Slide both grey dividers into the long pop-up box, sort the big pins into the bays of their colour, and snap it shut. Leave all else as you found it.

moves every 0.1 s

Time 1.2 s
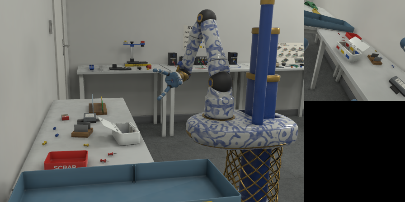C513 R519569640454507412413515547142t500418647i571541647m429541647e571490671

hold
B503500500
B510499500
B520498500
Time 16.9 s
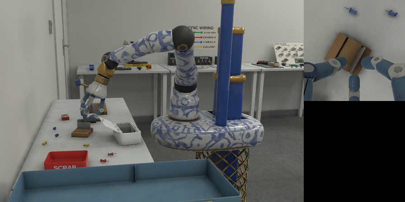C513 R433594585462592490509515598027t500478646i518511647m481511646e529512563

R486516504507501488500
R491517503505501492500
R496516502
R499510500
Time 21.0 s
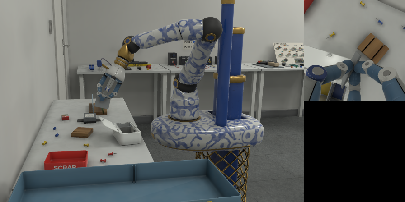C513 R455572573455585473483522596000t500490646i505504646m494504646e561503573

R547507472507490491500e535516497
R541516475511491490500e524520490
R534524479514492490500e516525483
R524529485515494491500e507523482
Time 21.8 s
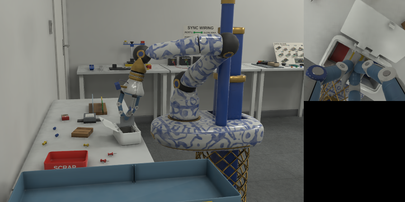C513 R477588561475596491468501595000t500490646i505504646m494504646e574517565

hold
R500500500
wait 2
R500502500
R500505500
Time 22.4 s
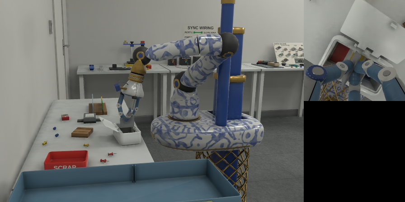C513 R477589561475596490468501595000t500490646i505504646m494504646e573517565

R500507500499500501500
R499507500
R499508500
R500511500
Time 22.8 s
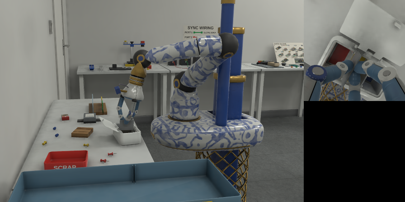C513 R477592561474596490468502595000t500490646i505504646m494504646e573517565

R500517500
R500520500
R500520500
R500517500e497507494
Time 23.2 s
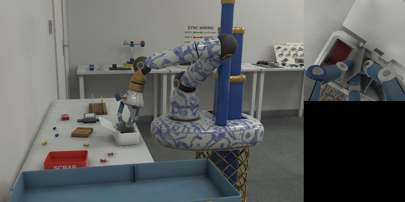C513 R477600561474596490468502595000t500490646i505504646m494504645e572518563

R500510501
hold
hold
hold
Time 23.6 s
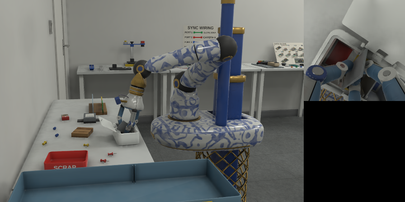C513 R477602562474596490468502595000t500490646i505504646m494504645e572520562

R500488500
R500475500
R500467500
R499465501499500500500e505493508
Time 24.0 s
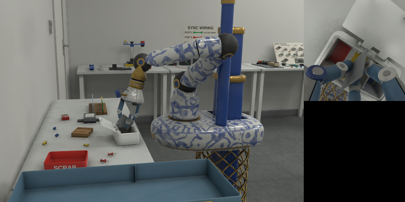C513 R477594561474596489468502595000t500490646i505504646m494504645e573517565

R493461504495502501500
R486459509490505503500
R477465515486506506500
R469474520486507509500
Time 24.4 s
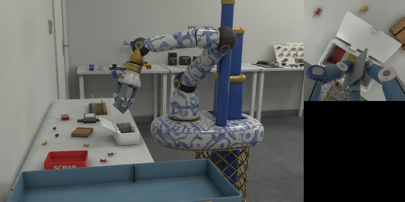C513 R471578564469593479473513595000t500490646i505504646m494504645e571510570

R461485524489508510500e477484505
R456493526493509509500e469487500
R453503527497510506500e460490497
R454511526500510502500e454494495
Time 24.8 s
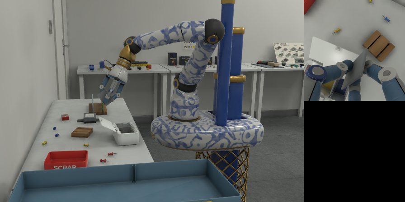C513 R454574574456586473483521596000t500490646i505504646m494504645e558504571

R458520524503510496500e447501491
R462527520506509491500e443510487
R470530515507508487500e445517486
R479530510507506484500e449521487
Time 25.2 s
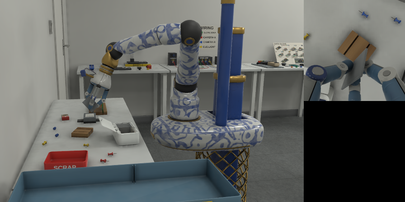C513 R438584583464592484498516599000t500490646i505504646m494504645e536507566

R486528507506505483500
R489527505506505483500
R493524503506505485500
R496521502505504487500
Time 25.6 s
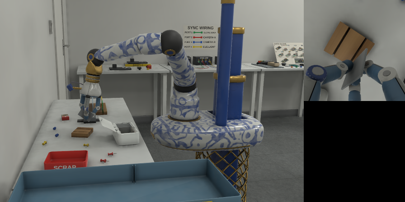C513 R434596585486599495507506600000t500490646i505504646m494504645e518516562

R499517501
R500514500501501497500
R501508500500500500500
hold
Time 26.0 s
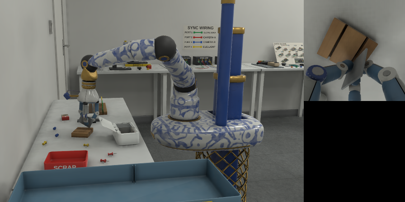C513 R434602586493600498510503599000t500490646i505504646m494504645e514520561

hold
hold
R500501500
R500502500
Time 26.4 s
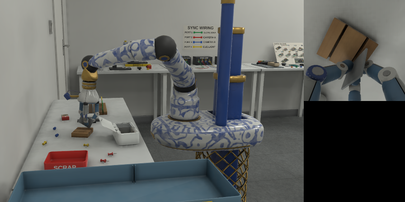C513 R434602586492600498510503599000t500490646i505504646m494504645e514520561

R500503500
R500504500
R500503500
hold
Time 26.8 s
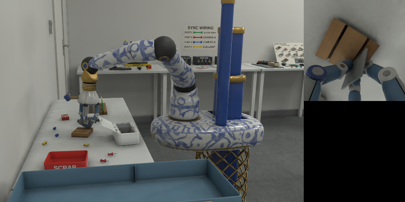C513 R434603586492600497510503599000t500490646i505504646m494504645e514521561

hold
R500503500
R500505500500501500500
hold
hold
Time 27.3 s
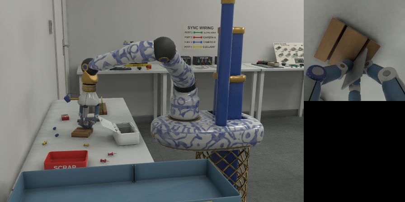C513 R434605586492600498511503599000t500490646i505504646m494504645e513521561

hold
Rt500506497i494496496m506496496
Rt500501500i499500500m501500500
Rt500499500i501500500m499500500
Rt500498500i501500500m499500500
